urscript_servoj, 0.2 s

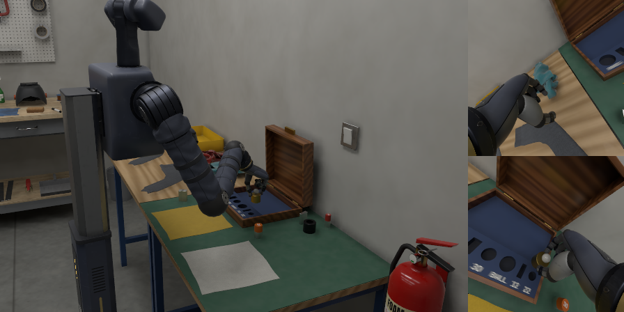R joints 23 11 -47 100 -4 -82 53, 516 -29 934, 1 4 -100, 100 -7 1, 18, tips 15 24 124, 14 70 125, 6 44 63, -10 41 57, -22 42 51. L joints -27 57 16 124 45 -60 23, 411 400 1007, 0 0 -100, -100 0 0, 26, tips 15 -19 124, 15 -75 125, 6 -44 74, -10 -40 66, -21 -39 60. Torso joints 851. Camera -332 -1385 1607, 46 83 -31, 88 -48 1
servoj([0.4016, 0.1883, -0.8199, 1.7384, -0.0665, -1.4374, 0.9215]) # right
rq_move(206) # right
set_thumb([0.015, 0.024, 0.124]) # right
set_index([0.014, 0.070, 0.125]) # right
set_middle([0.006, 0.044, 0.063]) # right
set_ring([-0.010, 0.041, 0.057]) # right
set_little([-0.022, 0.042, 0.051]) # right
servoj([-0.4690, 1.0002, 0.2849, 2.1572, 0.7833, -1.0470, 0.3997]) # left
rq_move(187) # left
set_thumb([0.015, -0.019, 0.124]) # left
set_index([0.015, -0.075, 0.125]) # left
set_middle([0.006, -0.044, 0.074]) # left
set_ring([-0.010, -0.040, 0.066]) # left
set_little([-0.021, -0.039, 0.060]) # left
set_torso([0.851])

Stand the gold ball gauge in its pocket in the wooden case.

servoj([0.3997, 0.1046, -0.8835, 1.6955, -0.1188, -1.4522, 0.9872]) # right
rq_move(245) # right
set_thumb([0.017, 0.052, 0.115]) # right
set_index([0.019, 0.043, 0.116]) # right
set_ring([-0.010, 0.042, 0.057]) # right
set_little([-0.021, 0.041, 0.051]) # right
servoj([-0.4720, 0.9987, 0.2867, 2.1575, 0.7827, -1.0453, 0.3985]) # left
rq_move(188) # left
set_thumb([0.015, -0.020, 0.124]) # left
set_index([0.015, -0.076, 0.125]) # left
